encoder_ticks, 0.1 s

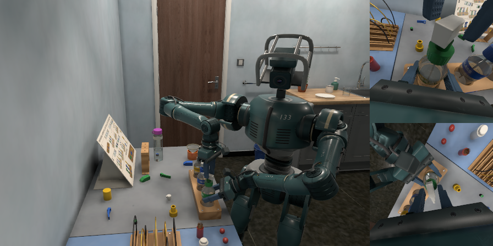R joints 99 47 -96 126 -84 86 -12, 351 -148 186, 1 1 -100, 100 2 1, 32. L joints 79 10 -120 114 -7 -47 96, 352 -155 77, 43 -77 -47, -87 -49 1, 57. Torso joints 447. Base. Camera 1183 385 753, -74 -59 -33, -63 78 1
3179,2582,960,3487,1089,3030,1913,32,2942,2157,684,3344,1967,1515,3145,57,447,0,0,2048

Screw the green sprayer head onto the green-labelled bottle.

3167,2581,951,3491,1070,3021,1914,32,2941,2157,685,3344,1966,1516,3146,47,447,0,0,2048
